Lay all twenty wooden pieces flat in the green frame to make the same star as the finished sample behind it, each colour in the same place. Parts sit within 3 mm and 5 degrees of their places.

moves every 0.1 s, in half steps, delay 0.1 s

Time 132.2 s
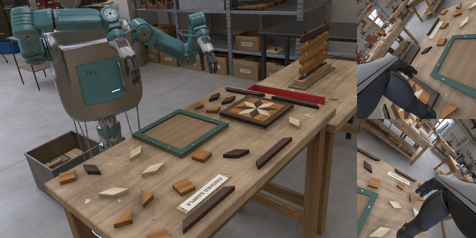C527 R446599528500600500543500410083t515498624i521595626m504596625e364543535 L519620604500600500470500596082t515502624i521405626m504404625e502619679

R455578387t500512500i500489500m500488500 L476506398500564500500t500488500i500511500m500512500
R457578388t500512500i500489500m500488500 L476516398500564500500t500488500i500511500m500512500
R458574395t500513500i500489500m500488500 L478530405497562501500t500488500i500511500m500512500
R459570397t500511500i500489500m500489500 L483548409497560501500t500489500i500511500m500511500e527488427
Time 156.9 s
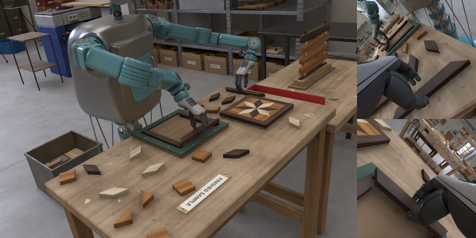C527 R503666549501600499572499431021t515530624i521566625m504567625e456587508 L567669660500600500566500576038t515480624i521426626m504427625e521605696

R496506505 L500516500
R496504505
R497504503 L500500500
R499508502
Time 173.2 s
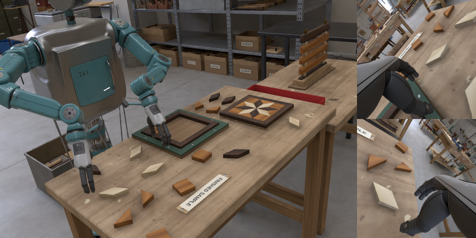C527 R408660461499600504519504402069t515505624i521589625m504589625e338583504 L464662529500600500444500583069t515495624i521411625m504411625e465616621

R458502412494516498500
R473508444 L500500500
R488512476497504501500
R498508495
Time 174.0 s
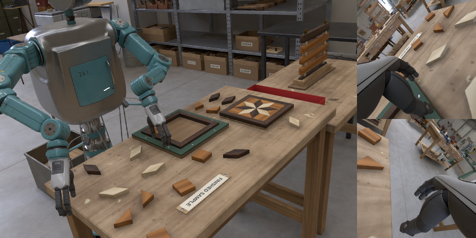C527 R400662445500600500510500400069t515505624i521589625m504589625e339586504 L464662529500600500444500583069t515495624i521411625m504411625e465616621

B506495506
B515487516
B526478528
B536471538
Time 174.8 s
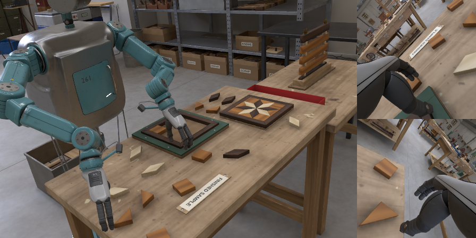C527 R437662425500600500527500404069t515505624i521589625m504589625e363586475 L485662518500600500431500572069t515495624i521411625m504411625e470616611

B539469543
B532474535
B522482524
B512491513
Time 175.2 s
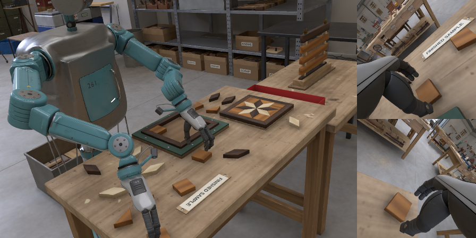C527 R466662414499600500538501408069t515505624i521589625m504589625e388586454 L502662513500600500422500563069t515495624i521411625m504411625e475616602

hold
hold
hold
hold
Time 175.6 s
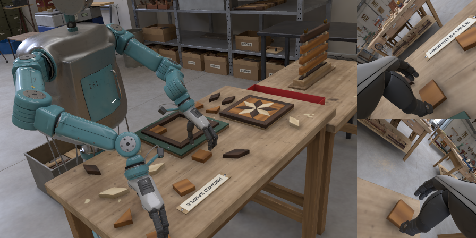C527 R469661414499600500540500408069t515505624i521589625m504589625e392586451 L503662513500600500421500562069t515495624i521411625m504411625e477616601

hold
hold
hold
R497508501 L498508499
R497518503 L497518501500498500500
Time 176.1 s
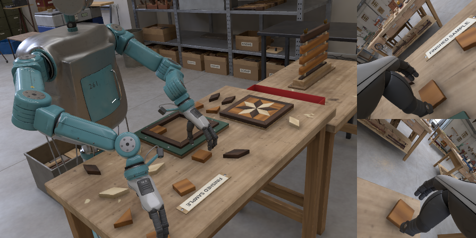C527 R468662414500600500540500408069t515505624i521589625m504589625e392586451 L503662513500600500421500562069t515495624i521411625m504411625e476617601

R497530503 L497530501
R499536502 L498536499
R500538500 L500538500
R500534500 L500536500
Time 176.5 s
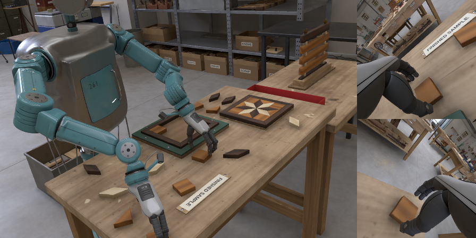C527 R468668414499600500540500408069t515505624i521589625m504589625e394590452 L503668513500600500421500561069t515495624i521411625m504411625e474619601

R500522500 L500524500
R500512500 L500510500
L500502500
hold
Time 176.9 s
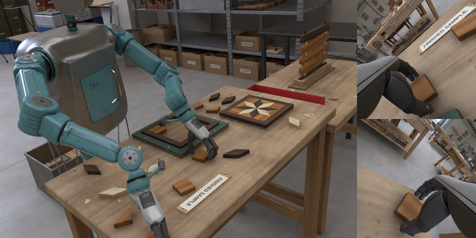C527 R468672414499600500540500408069t515505624i521589625m504589625e394591452 L503672513500600500421500561069t515495624i521411625m504411625e473620601

hold
Rt500505500i500493500m500494500 Lt500494500i500506500m500506500
Rt500511500i500488500m500489500 Lt500488500i500511500m500511500
Rt500512500i500488500m500488500 Lt500488500i500512500m500512500
Rt500509500i500495500m500495500 Lt500497500i500501500m500501500
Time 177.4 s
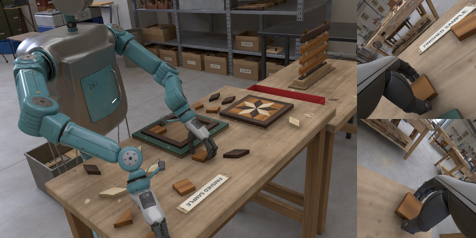C527 R468673414499600500540500408055t515511625i521581625m504581625e395591452 L503673513500600500421500561054t515488624i521419625m504419625e473621601

Rt500499500i501500500m500501500 Lt500495500i500502500m499500500
Rt500504500i500498500m500500499 Lt500490499i500504499m500501499
Rt501508499i500494499m500497499 Li500506499m500503499
Rt501510499i500493500 Lt501490499i500508499m500505499
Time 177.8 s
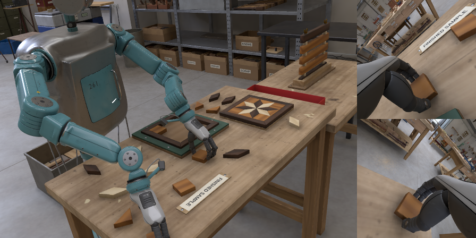C527 R468673414499600500540500408053t515512625i521580625m504580625e395591452 L503673513500600500421500561052t515486624i521420625m504419625e473621601

Lt501490499
R500496500t500511499i500492500m500495500 L500498500
R500482500 L500484500
R500464504i499492499 L500464504
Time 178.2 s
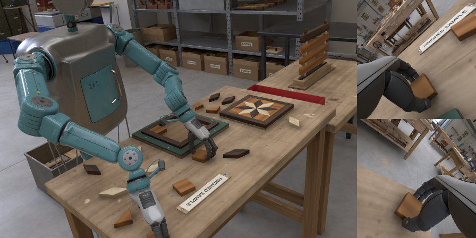C527 R468672414499600500540500408051t515513624i521579626m504579625e394591452 L503672513500600500421500561051t515486624i521420625m504420625e473621601

R503442525498500499500 L501440520501500503500
R507432552498496499500 L502424544501502503500
R512448589496492499500 L505428579504504506500e539480574
R514472616494490498500 L505448612506504507500e540482600
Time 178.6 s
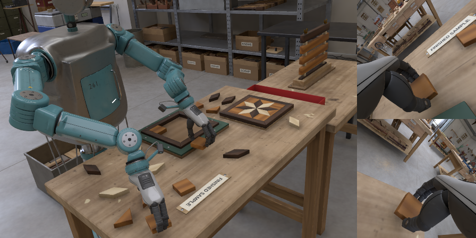C527 R469660422500600499541499409051t515513624i521578626m504579625e391585450 L503659519499600501422499562051t515486624i521420625m504420625e477618605

R515490629494490498500 L505470627508504507500
R516496631494488498500 L504490631507504509500
R516500631496488499500 L505500631509506510500
R514502631496488499500 L505502633509506510500
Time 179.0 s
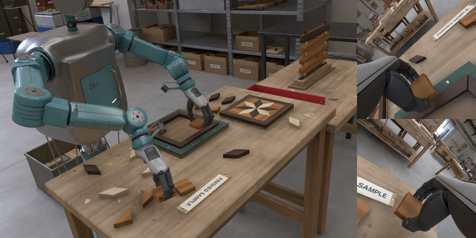C527 R473658452503600494549493413051t515513624i521578626m504579625e395584452 L504654549493600506424491565051t515486624i521420625m504420625e483615635

R514502631495488496500e557504529 L505502633507504509500
R514500631495488496500 L505502631507504509500
R516500631495488496500 L505502631509504510500
R516502631496490499500 L504502629510504508500
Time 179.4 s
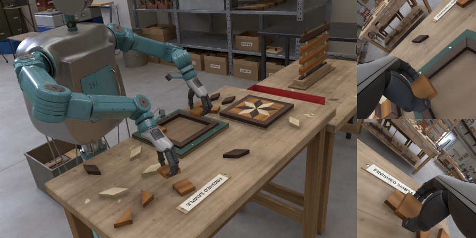C527 R475658476506599491556489418051t515513624i521578626m504579625e404585457 L505654574488599511427484566051t515486624i521420625m504420625e480612654

R516500631496490499500 L504500609506504507500
R514500631495488496500 L503498583504504506500
R514500631495488496500e571512580 L502500548
R514500631495488496500e573498592 L501500518
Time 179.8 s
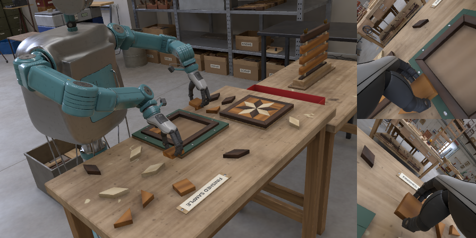C527 R479658508510599487563484424051t515513624i521578626m504579625e423589474 L505654596484598515430478568051t515486624i521420625m504420625e473602674

R515500629495488496500e566500600 L501500503502500501500e504492501
R516500627495488496500
R514502620497490497500e536532594 L500500500
R511506606497490497500e518552578
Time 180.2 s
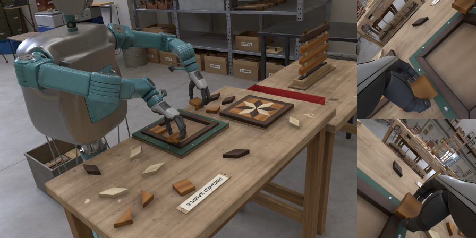C527 R482658532514598485568480429051t515513624i521578626m504579625e433590490 L505654596484597516430477567051t515486624i521420625m504420625e473601675

R507512568e504550549
R503518531501496498500e497536525
R501514509e497518507
hold
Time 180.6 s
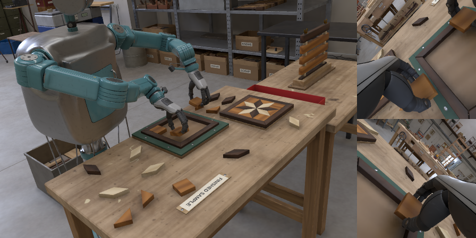C527 R483661544516598485570478432051t515513624i521578626m504579625e435599502 L505654596484597516430477567051t515486624i521420625m504420625e473601675

hold
Lt499489499m501504500
hold
R499506502498500499500
R499512504e495520507
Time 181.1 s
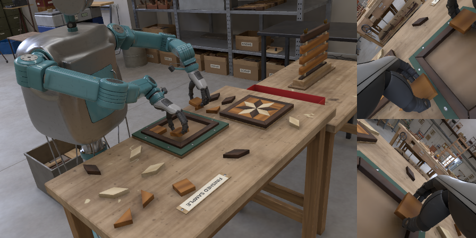C527 R483661544516598485570478432051t515513624i521578626m504579625e435600502 L505654596484597516430477567051t514486624i521420625m505420625e473601675

R497514507e493528508
R498516506e493526508
R499518504e493524508 Lt502489499
R499520502499500497500e491524505
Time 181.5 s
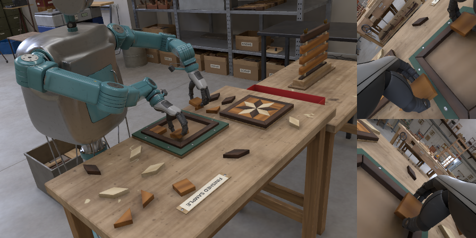C527 R483664546516597484570477432051t515513624i521578626m504579625e434604504 L505654596484597516430477567051t514486624i521420625m505420625e473601675

R499518497e491522501
R498514495500500500500e491520496
R498508495e491516494
R499502497e493514497
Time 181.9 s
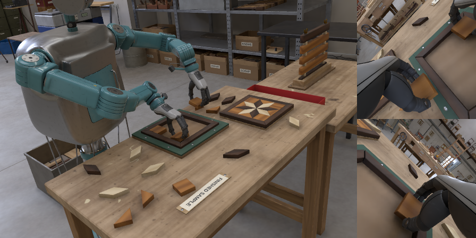C527 R483667545517597483570477432051t515513624i521578626m504579625e432609504 L505654596484597516430477567051t515486625i521420625m505420625e473601675

hold
R499500497
hold
hold
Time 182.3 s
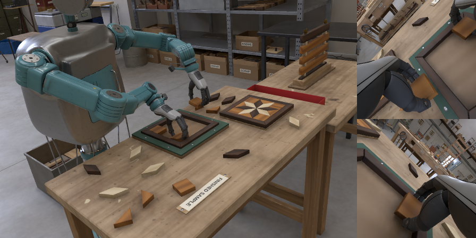C527 R482668545516597484570477432051t515513624i521578626m504579625e431611503 L505654596484597516430477567051t515486625i521420625m505420625e473601675

R500500500t501508499i500495499m500497499
Rt500503500i500498500m500499500
Rt500499500i500501500m500501500
Rt500499500i500502500m500502500
R501500498t500499500i500502500m500502500
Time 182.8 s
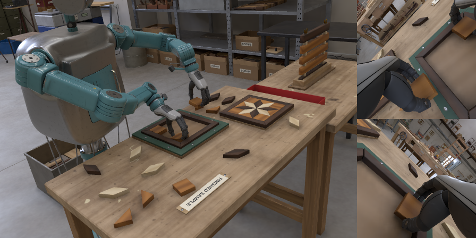C527 R482668545517597484570477432054t515511624i521580626m504580625e431611503 L505654596484597516430477567051t515486625i521420625m505420625e473601675

R503500497t500498500i500502500m500503500e494510498
R509500493t500495500i500506500m500506500e491514496
R512500487t500494500i500508500m500508500e491512494
R511500489m500506500
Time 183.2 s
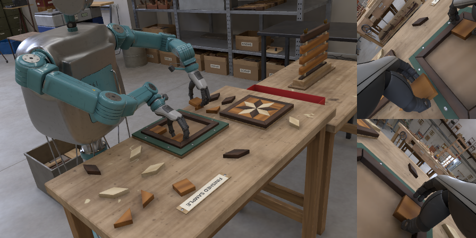C527 R484668544516597484570477432062t515508625i521584626m504584625e430612503 L505654596484597516430477567051t515486625i521420625m505420625e473601675

hold
R500500500
R497498503
R496484500
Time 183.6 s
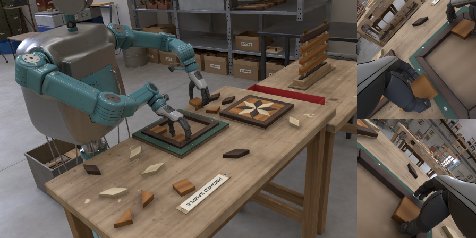C527 R484668543516597484570477432070t515503624i521589626m504589625e429613502 L505654596484597516430477567051t515486625i521420625m505420625e473601675

R496468490e509474484
R499460454501504503500t500501500e512446455 L498500495
R503466417503506503500e507422429 L493500484
R506480388505508504500e495412416 L480500453
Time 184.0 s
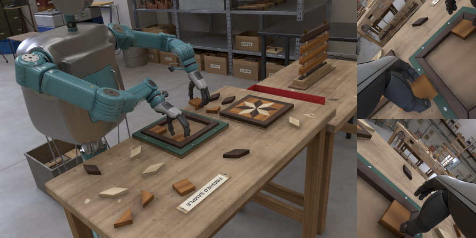C527 R484661537516597484569478431070t515504624i521589626m504589625e431607498 L505654596484597516430477567051t515486625i521420625m505420625e473602674

R506492373506508507500e476430410 L467498422
R505498369506508507500 L456500396
R503500368506510507500 L450500383
R503500368507510505500 L450500379
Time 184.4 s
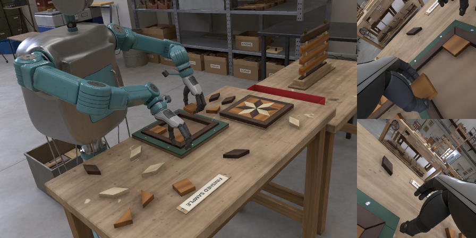C527 R485660510511599487566483426069t515505624i521589626m504589625e426593479 L497654578483597516430477567051t515486625i521420625m505420625e478608662

R505500369507508505500 L450500383
R506498367505508504500 L455512398
R506498367505508504500 L464522419
R505500369505510504500 L478526452
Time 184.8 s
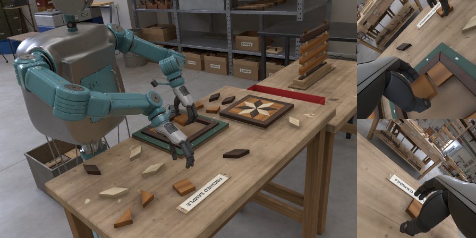C527 R486660482506599491561489422069t515505624i521589626m504589625e415589465 L488655555483597516430477567051t515486625i521420625m505420625e482616638

R505500369507510505500 L492524482
R505498369507508505500 L499514497
R505498369506508502500
R505500369506508502500
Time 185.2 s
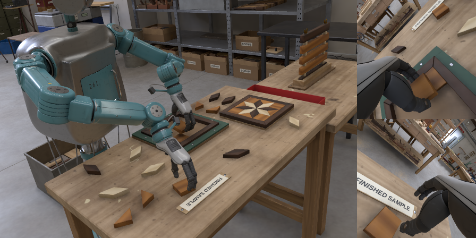C527 R487659451502600496556496417069t515505624i521589626m504589625e405587457 L486659550484597516430477567051t515486625i521420625m505420625e481619632

R505502375505508504500
R504504398503508503500
R503508428502506501500
R502510464
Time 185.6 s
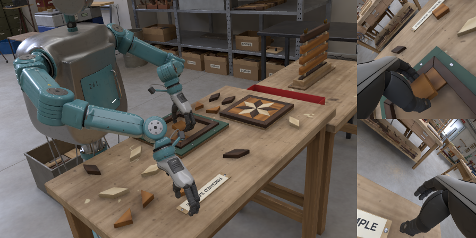C527 R488660430500600500551500414069t515505624i521589626m504589625e406588458 L486659550484597516430477567051t515486625i521420625m505420625e481619632

R500508489
R500504500
R500502500
hold
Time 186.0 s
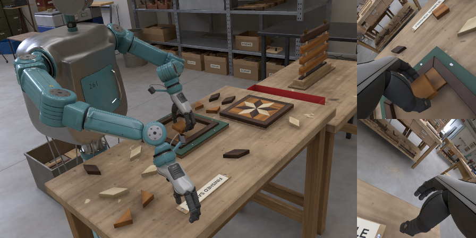C527 R488662427500600500551500414069t515505624i521589626m504589625e407589459 L486659550484597516430477567051t515486625i521420625m505420625e481619632

hold
B499501500
B496508500
B489519500
L500500504 B482532500
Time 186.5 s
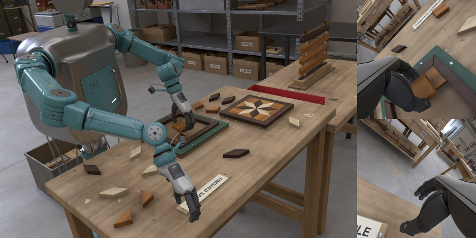C527 R488662429500600500551500414069t515505624i521589626m504589625e407589460 L486659552484597516430477567051t515486625i521420625m505420625e481619633

B476542500
R500496504 B473548500
Lt502489499m499505499 B472548500
B474545500
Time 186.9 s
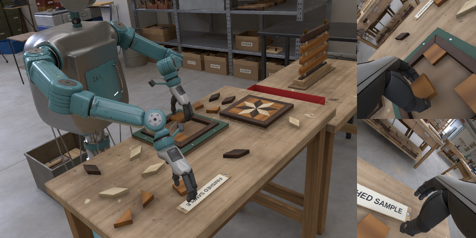C527 R487662451500600500551500414069t515505624i521589626m504589625e405589480 L484659575484597516430477567051t515486625i521420625m505420625e480619653

B479537501
B485526501
R501504496502500501500 B492513500
hold
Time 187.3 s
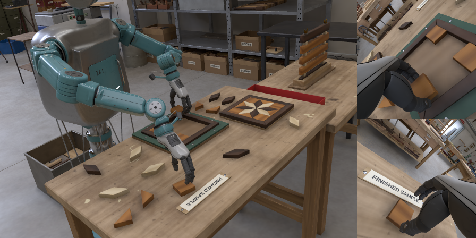C527 R486661469500600499551499414069t515505624i521589626m504589625e404589499 L483659593484597515430478567051t517486625i521421625m504420625e478619673

hold
hold
Lt499489499m501504499
hold
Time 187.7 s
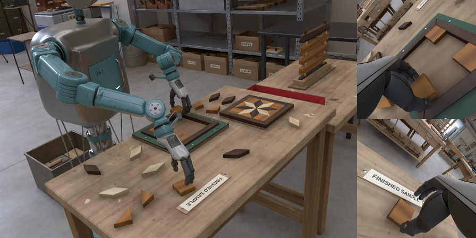C527 R486662468500600500551500414069t515505624i521589626m504589625e404590500 L483659592484597516430477567051t517486625i521421625m504420625e478619673

hold
R500502500
R500508500 L501508498500502500500
R499516502 L500518496
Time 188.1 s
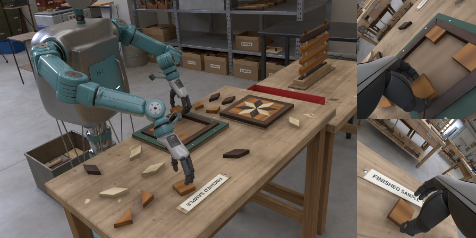C527 R486662469500600500551500414069t515505624i521589626m504589625e404590500 L483659592484597516430477567051t516486625i521421625m505420625e478619673

R500528500 L500524494501504503500
R500538500 L500524494
R500540500 L499524497
R500534500 L498522499
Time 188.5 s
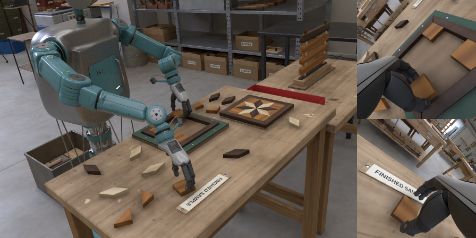C527 R486669469500600500551500414069t515505624i521589626m504589625e406594502 L483665591483597517432476569051t515486625i521421625m505420625e477621673

R500522500 L501518503
R500510500 L503512503
R500504500 L502506505
hold
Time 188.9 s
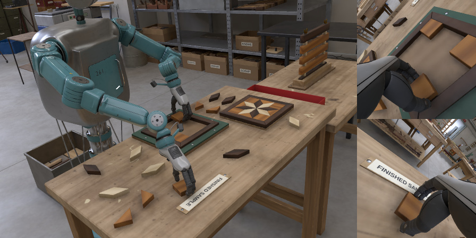C527 R486672469500600500551500414069t515505624i521589626m504589625e407596503 L483668591483597516431476569051t515486625i521421625m505420625e476622673

L501500503
hold
hold
hold
Re504490500
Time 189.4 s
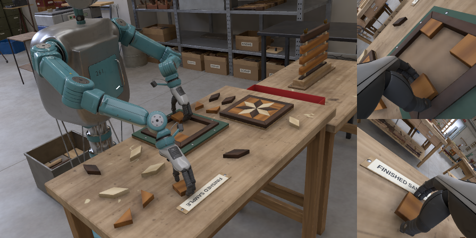C527 R486672469500600500551500414069t515505624i521589626m504589625e407596503 L483668591483597516431476569051t516486625i521421625m505420625e476622674

Re508482501
Re511480504
Re511480504
Rt500504500i500497500m500496500 Lt499493499i500504500m500503499
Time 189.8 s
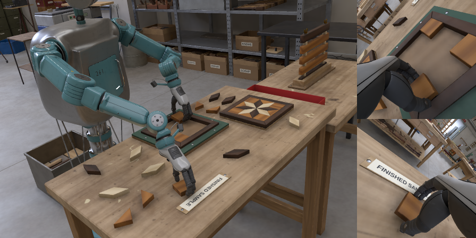C527 R486672469500600500551500414069t515505624i521589626m504589625e408593504 L483668591483597516431476569051t516486625i521421625m505420625e476622674

Rt500509500i500491500m500491500e506490502 Lt500498500i500501500m500501500
Rt500512500i500489500m500488500 Lt500501500i500499500m500499500
Rt500501500i500501500m500499500 Lt500501500i500499500m500498500
Rt500504500i500499500m500499500 Lt500502500i500498500m500498500
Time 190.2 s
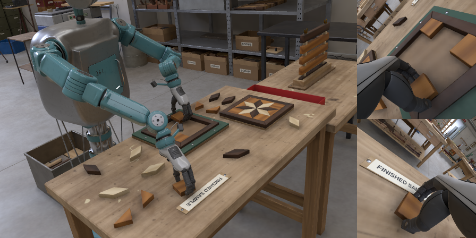C527 R486672469500600500551500414053t515512625i521580626m504580626e410590504 L483668592483597516431476569053t516488625i521419625m505419625e476622674

Rt501508499i500496499m500499499 L499502502t500503500i500497500m500497500
Rt501511499i500493499m500496499 L497500503t500507500i500493500m500494500
L491500507t499506500m500494500
Rt500510499i500493500m500494500 L489500511
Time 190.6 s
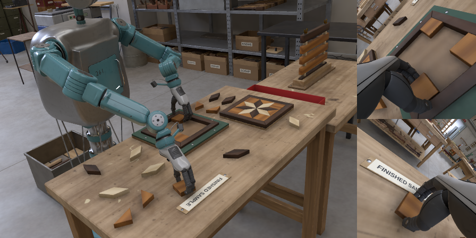C527 R486672469500600500551500414052t515514624i521581625m504581625e410590504 L483668592483597517431476569060t516491625i521416625m505416625e476622674

L493500508
R500494500m500495499 Lm499499500
R500478500 L501500498
R501460507500496500500 L503494497
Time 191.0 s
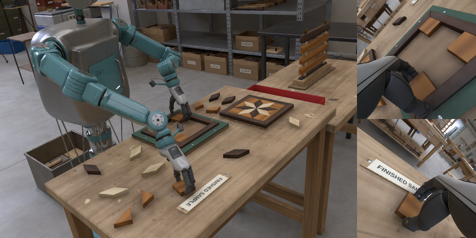C527 R486672469500600500551500414051t515514624i521580626m504580626e409589504 L482668593483597516431476569068t515495625i521411625m504411625e476622675

R505440530498484499500 L507478499
R510434560496470499500 L515462510499494497500
R519452594495452496500 L532446543494480493500
R524476617496438494500 L550444574491466490500
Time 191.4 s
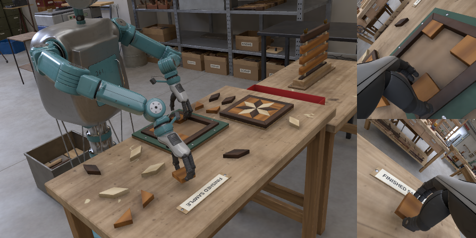C527 R487661475501600499561498420051t515514624i521580626m504580625e405581500 L483664594483597516430477568069t515495625i521411625m504411625e477621676

R528492630496432494500 L563462596491456486500
R528498630497432492500 L570484606491450484500e485478595
R526500629499432493500 L571496608492448482500e480476593
R527500627499432493500 L566500600494452483500
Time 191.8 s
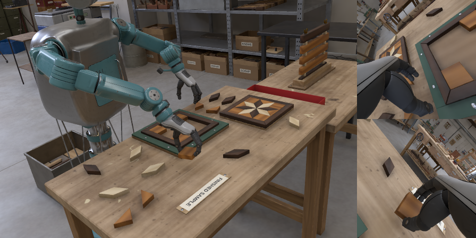C527 R492658501507600496590492457051t515514624i521580626m504580625e404578499 L496656612490599505411489545069t515495625i521411625m504411625e476616694

R527500627499432491500 L550500578497464486500
R526502629501432492500 L533500552499476491500
R525502626503432493500e556468548 L516500524500488496500
R527500625503432493500e578444579
